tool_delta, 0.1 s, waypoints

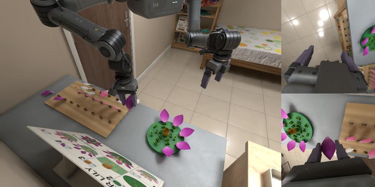R -61 471 456, 10 99 -5, -97 11 24, 45. L 346 430 553, 0 100 0, -86 0 -51, 94. Base. Camera 1421, -1 67 74, 100 2 0

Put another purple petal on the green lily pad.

R498438508500505439498 L500500500 B500501500
